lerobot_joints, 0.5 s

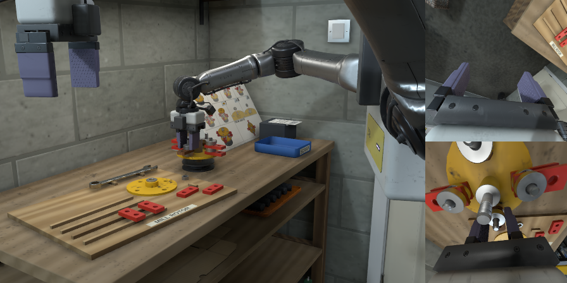R joints 102 55 -115 86 -82 75 -41, 567 -401 87, 0 0 -100, -94 35 0, 32. L joints -32 138 37 91 129 -85 27, 516 347 352, 0 0 -100, 0 -100 0, 94. Torso joints 424. Base. Camera 214 846 404, 21 -95 -23, -98 -21 -1
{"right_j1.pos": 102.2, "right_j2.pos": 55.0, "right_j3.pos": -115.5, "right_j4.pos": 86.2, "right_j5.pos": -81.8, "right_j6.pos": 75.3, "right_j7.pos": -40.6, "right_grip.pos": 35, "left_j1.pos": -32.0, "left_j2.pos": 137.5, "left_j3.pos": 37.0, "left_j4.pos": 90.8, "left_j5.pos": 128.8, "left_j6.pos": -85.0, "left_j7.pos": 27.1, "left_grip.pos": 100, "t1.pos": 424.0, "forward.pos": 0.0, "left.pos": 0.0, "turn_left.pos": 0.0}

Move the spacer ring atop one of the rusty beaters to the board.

{"right_j1.pos": 104.3, "right_j2.pos": 55.4, "right_j3.pos": -114.5, "right_j4.pos": 86.8, "right_j5.pos": -81.0, "right_j6.pos": 78.1, "right_j7.pos": -40.5, "right_grip.pos": 0, "left_j1.pos": -32.0, "left_j2.pos": 137.5, "left_j3.pos": 37.0, "left_j4.pos": 90.8, "left_j5.pos": 128.8, "left_j6.pos": -85.0, "left_j7.pos": 27.1, "left_grip.pos": 100, "t1.pos": 424.0, "forward.pos": 0.0, "left.pos": 0.0, "turn_left.pos": 0.0}
